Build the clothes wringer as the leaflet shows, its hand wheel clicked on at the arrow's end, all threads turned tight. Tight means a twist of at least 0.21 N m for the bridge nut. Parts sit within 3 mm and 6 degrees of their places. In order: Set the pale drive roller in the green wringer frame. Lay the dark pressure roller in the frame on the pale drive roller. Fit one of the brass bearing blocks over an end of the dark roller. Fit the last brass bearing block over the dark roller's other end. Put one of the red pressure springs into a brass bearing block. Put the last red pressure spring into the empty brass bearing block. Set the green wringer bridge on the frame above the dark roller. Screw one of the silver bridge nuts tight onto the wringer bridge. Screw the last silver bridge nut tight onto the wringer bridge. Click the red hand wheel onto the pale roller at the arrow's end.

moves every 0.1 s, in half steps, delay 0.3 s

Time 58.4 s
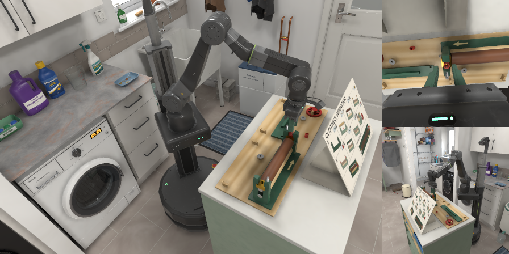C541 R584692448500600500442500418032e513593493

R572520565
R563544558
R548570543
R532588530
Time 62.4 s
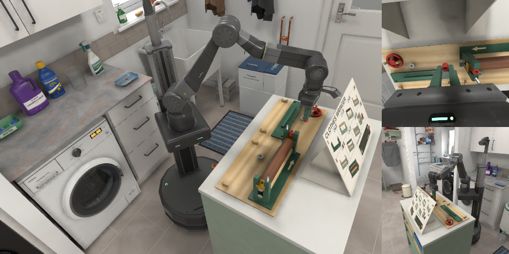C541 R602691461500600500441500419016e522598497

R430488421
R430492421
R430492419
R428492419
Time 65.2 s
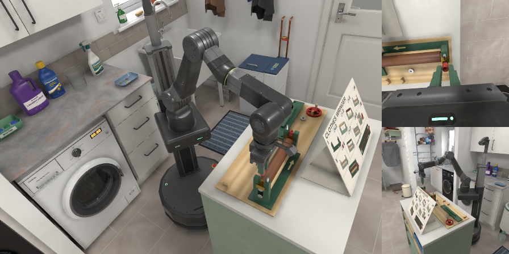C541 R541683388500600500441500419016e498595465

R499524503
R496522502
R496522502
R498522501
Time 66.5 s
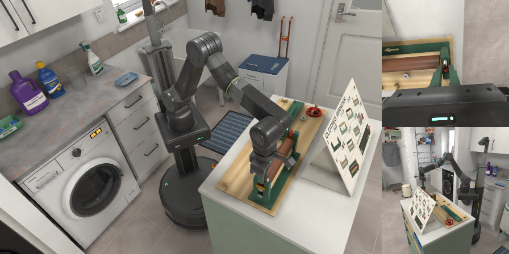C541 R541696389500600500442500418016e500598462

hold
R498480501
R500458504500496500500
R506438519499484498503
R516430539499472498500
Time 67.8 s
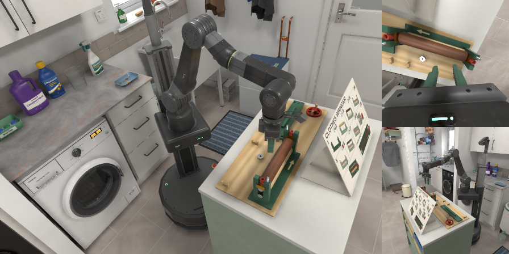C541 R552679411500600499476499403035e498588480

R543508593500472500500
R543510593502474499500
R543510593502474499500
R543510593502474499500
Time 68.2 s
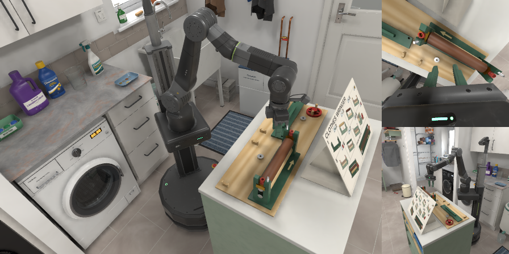C541 R562681432500600500498500400035e499586489

R543510593502474499500
R543510593500472500500
R541510594499472498500
R541512594501472497500
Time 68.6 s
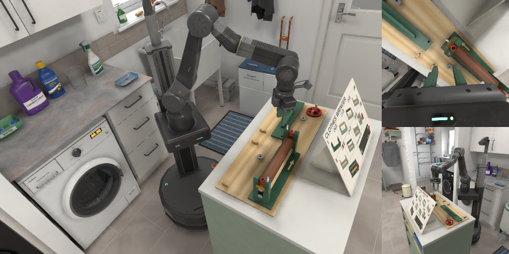C541 R573683453500600500518500402035e502585497

R542516591502472499500
R544520590500472500500
R541530589500470500500
R540538585502468499500
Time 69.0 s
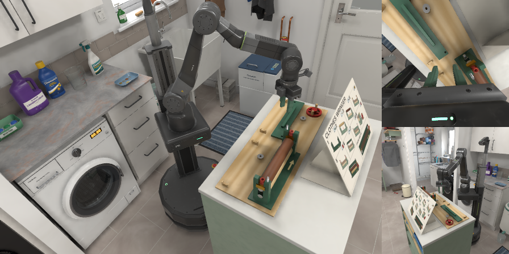C541 R584686476500600500541500409035e506586505

R536550576502466499500
R532562567502466499500
R523576551502466499500
R514580535499470498500
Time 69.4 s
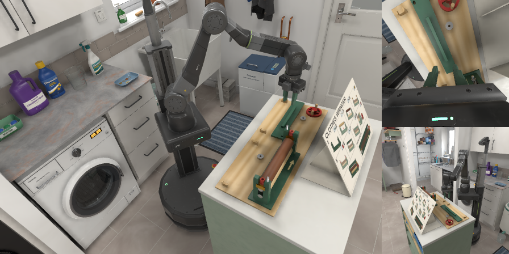C541 R593694495500600500562500421035e513590513

R506564519499478498500
R500542506502486499500
R498520501
hold
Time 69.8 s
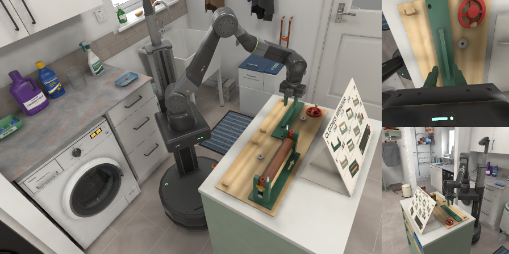C541 R598711505500600499579500438035e523597518

hold
R499498498
R499500498
R499512498
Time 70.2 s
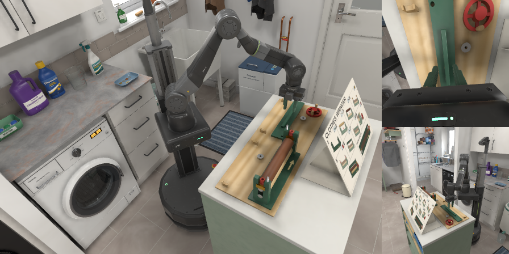C541 R598715506500600500581500442035e526599518

R499526498
R499540498
R499548498
R499542498
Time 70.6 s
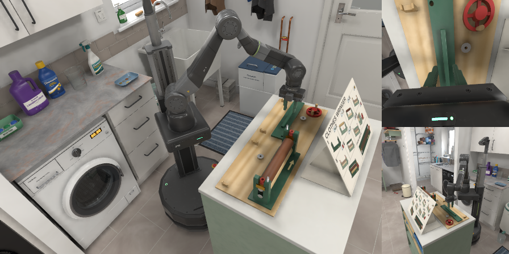C541 R599717506500600500581500442035e527600518

R499528498497500499500
R497512499
hold
hold
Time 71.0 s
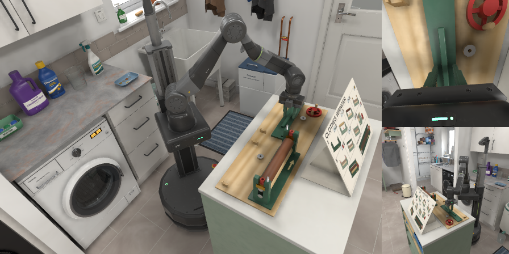C541 R599726505500600500581500442035e532604518

R498498501500500500465
R498500501
hold
hold
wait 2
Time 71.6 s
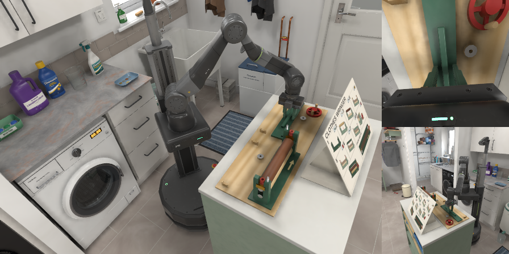C541 R599727505500600499581500442035e532605519

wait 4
R498498496
hold
hold
hold
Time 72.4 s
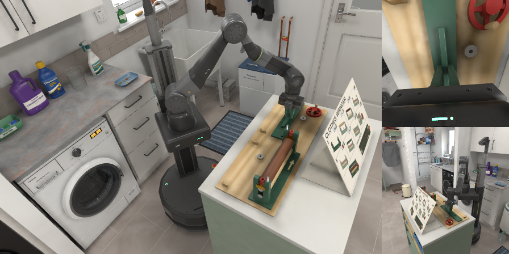C541 R599727505500600499581500442014e532605519

R499480498
R499458498
R497426499
R497402499
R495392493
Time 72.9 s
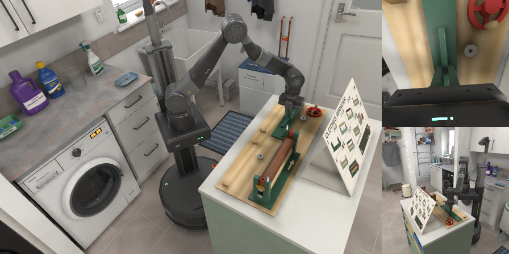C541 R599726505500600499581500442014e532605518

R491396484
R486400471502500499500
R482404462
R476414447
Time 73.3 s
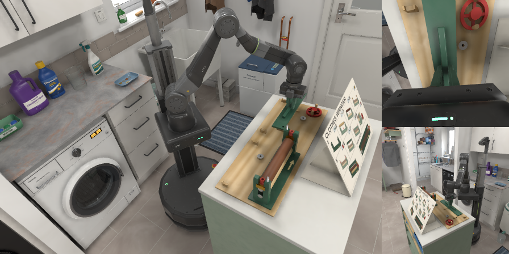C541 R599708504500600499581500442014e523597518

R471426436
R466440423
R463452416
R459466411
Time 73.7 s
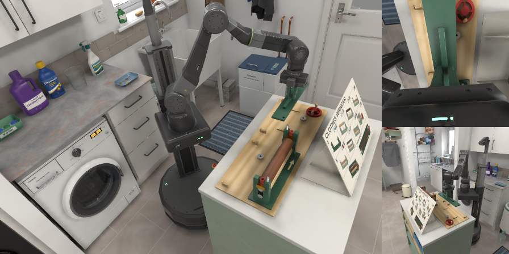C541 R595688496500600500581500442014e513589514

R458478409
R457486407
R459490406
R459492406
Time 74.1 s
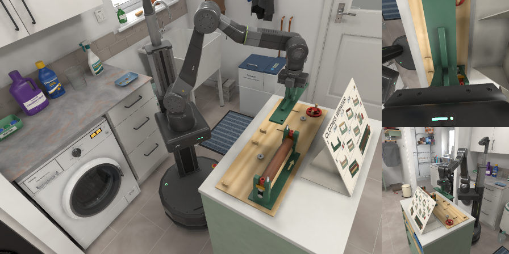C541 R587678477500600500581500442014e505586507

R457494407
R457496407
R457496407
R457498407
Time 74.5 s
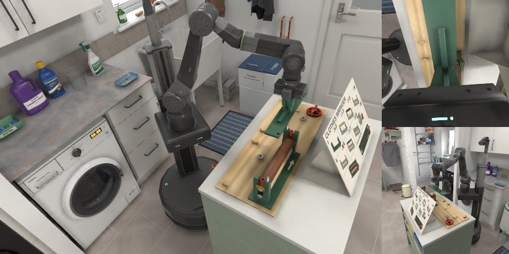C541 R579676459500600500581500442014e502585499

R458502409
R460510413
R463516422
R473520446
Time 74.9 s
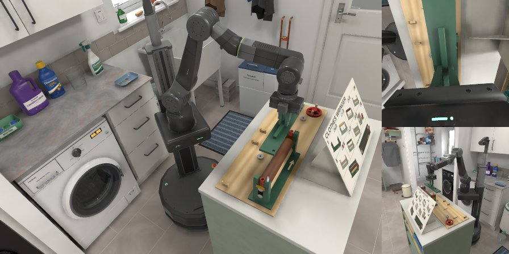C541 R569676436500600500581500442014e501586490

R485520474
R492510492
hold
hold
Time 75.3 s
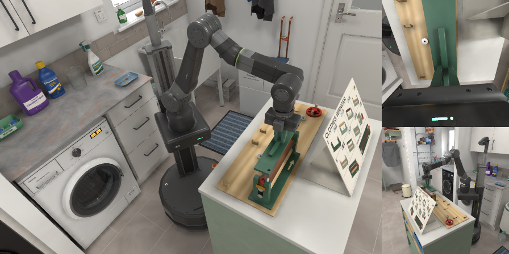C541 R562681419500600500581500442014e502590482

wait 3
R497494503
hold
R497494503
hold
hold
R499506503
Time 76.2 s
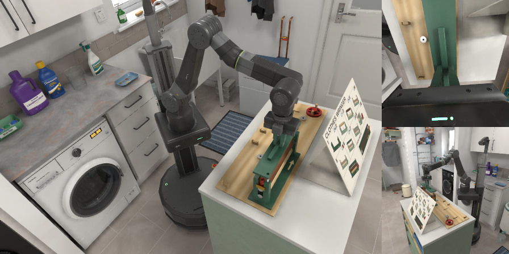C541 R561683418500600500581500442014e502590481

R500516504498498501500
R500522504
R499522503500500500500
R496522500
R496520502
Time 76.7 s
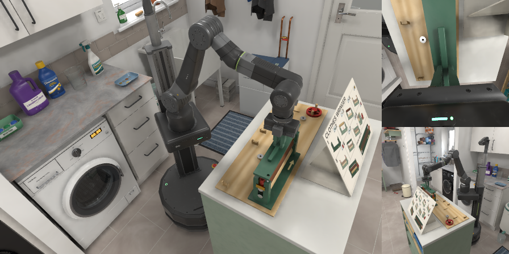C541 R562686418500600499582500442014e503590481

R496510502
hold
hold
R496498502500500500520
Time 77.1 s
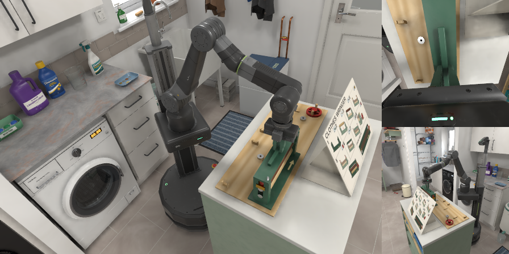C541 R562691418500600500582500442014e505592480

hold
hold
hold
hold
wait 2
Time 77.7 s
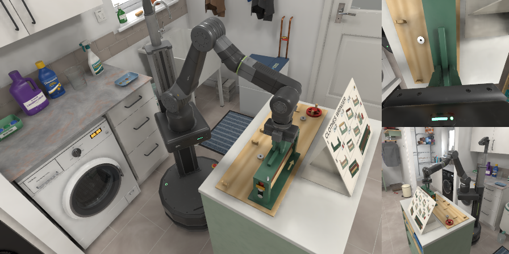C541 R562692418500600499582500442030e505592480

hold
R499478503500500500510
R497458508
R482452535
R468456565500502500500
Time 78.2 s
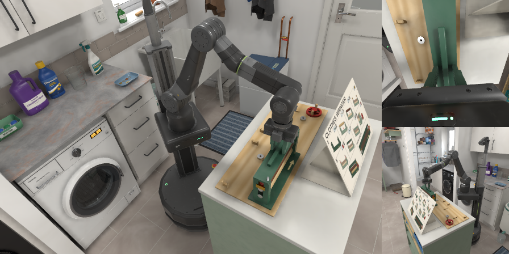C541 R562692418499600500582500442034e505592479

R462474585
R460500588502502499500
R467540572502504499500
R475574554
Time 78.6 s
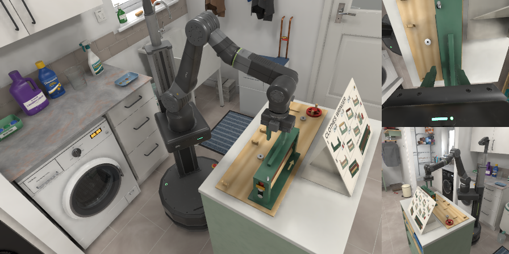C541 R560684423499600500581500442044e499587486

R484594535500502500500
R489598522500502500500
R492598512502502499500
R496592506
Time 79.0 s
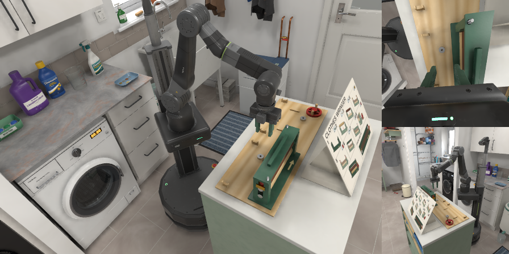C541 R552691442500600500580500440044e494583494

R497570503500502500500
R497544503
R496518502
R498504501
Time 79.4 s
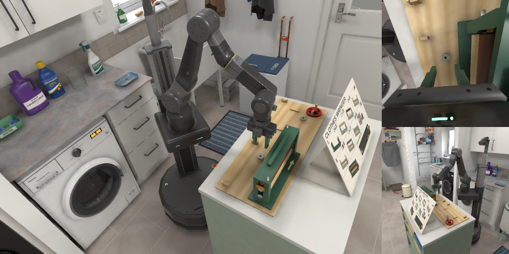C541 R550710445500600501579501439044e503588489

hold
hold
R498510501
R498526501
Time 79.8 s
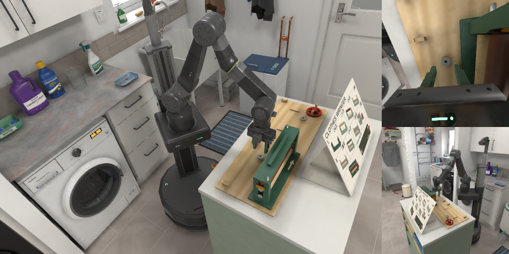C541 R550719445500600500579501438044e507590487

R500542500499500498500
R500550500
R498542501
R496528502
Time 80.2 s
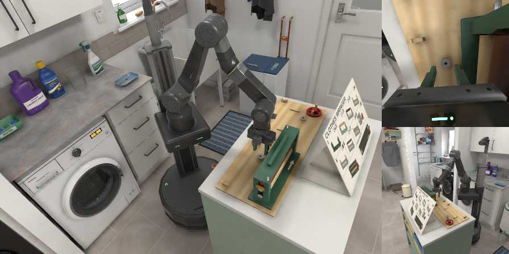C541 R551723445500600500579500438044e509592486

R496512502
hold
R498498501
R498498501500498500460
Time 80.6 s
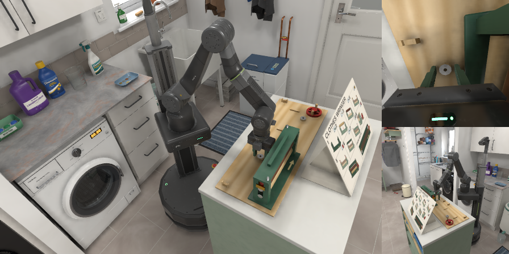C541 R551731445500600500579500438044e514596483

R498500501500498500460
R498500501500500500460
hold
R498498501500500500470
hold
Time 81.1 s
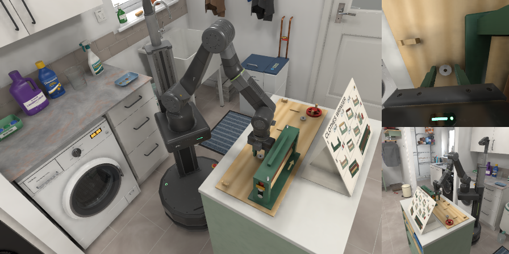C541 R551732445500600500579500439044e515597483

hold
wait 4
R496478502
R496454502499496498500
R496428502499490498500
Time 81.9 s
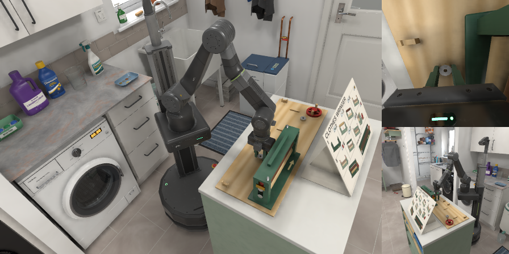C541 R551732445500600500579500439029e515597483

R498408501500484500500
R500396500501482502500
R500394500501482502500
R501392502500482500500
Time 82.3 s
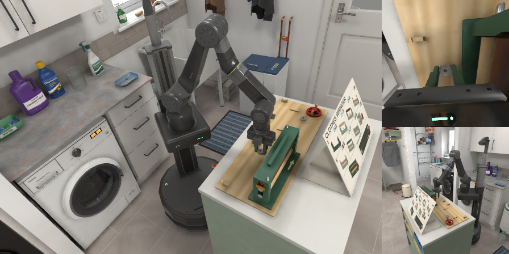C541 R551723445501600500581499442029e509592486

R505392502500482500500
R508394503500482500500
R512396504500482500500
R517396504500482500500
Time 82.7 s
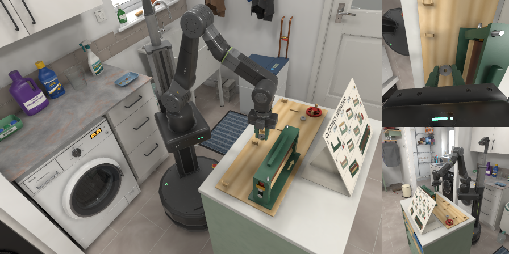C541 R551696445500600500589500455029e496584493

R519398505500480500500
R524398505501480502500
R531398507500482500500
R536402509502482499500
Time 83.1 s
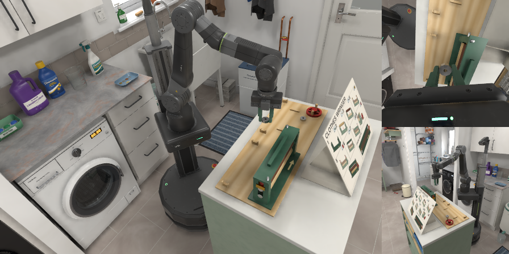C541 R554676446500600500594500467029e488580498

R541406509502480499500
R550412510500478500500
R555422512500476500500
R553464513500470500500
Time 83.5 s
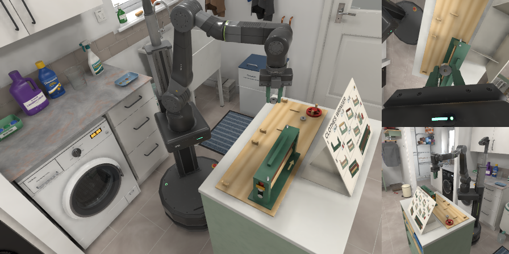C541 R562651447500600500599500483029e487579500

R546512511500466500500
R533558506500466500500
R519590503500470500500
R508602503501476497500
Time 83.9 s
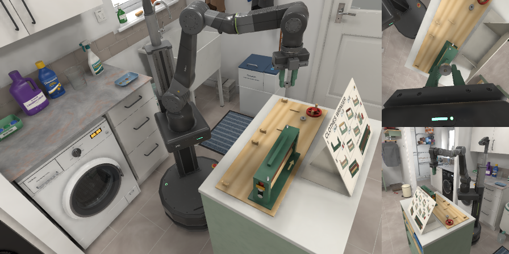C541 R574639450499600500600501504029e495582499

R501602502501480497500
R496600502499482498500
R496594502500484500500
R498570501500486500500
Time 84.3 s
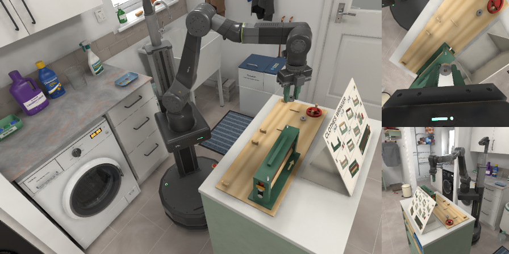C541 R578656451499600500597501524029e500584498

R498544501499492498500
R496520502
R496504502500498500500
hold
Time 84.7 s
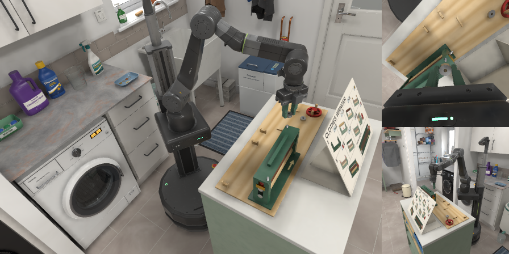C541 R579677451500600501593500536029e504587496

hold
R498518501
R500538500498500501500
R500540500
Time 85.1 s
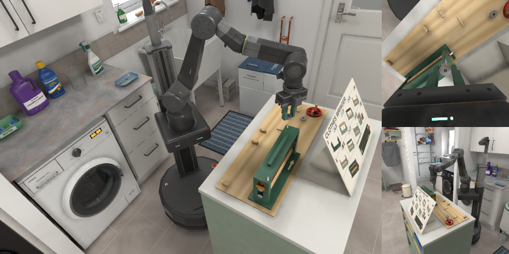C541 R578679451500600500593500538029e505587496

R498534501
R496526502
R498522501
R498512501
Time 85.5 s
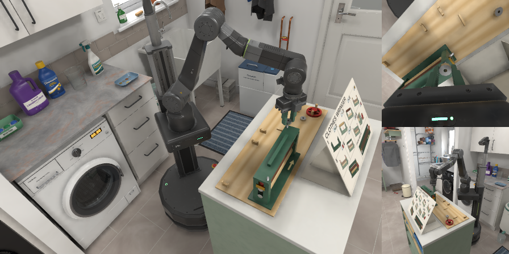C541 R579686451499600500593501538029e508589495

hold
hold
R498500501499546498500
R498500501499590498500
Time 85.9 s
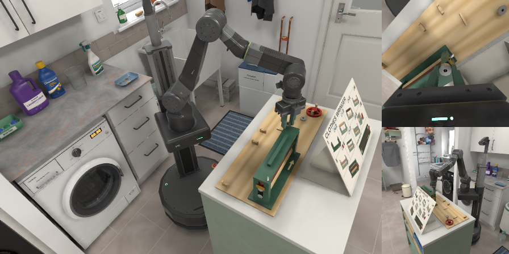C541 R579691451499600500593501538029e509590495

R498500501499606498500
R498500501499606498500
R498500501499606498500
R498500501499606498500
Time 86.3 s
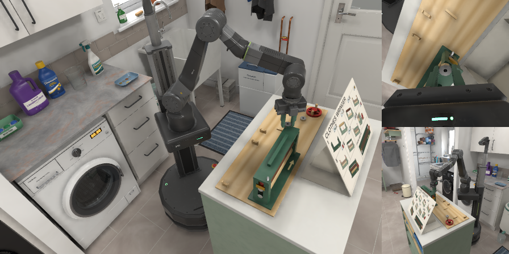C541 R579691451500600500600500505029e509590495

R498500501499608498500
R498500501499608498500
R498500501499606498500
R498500501499606498500
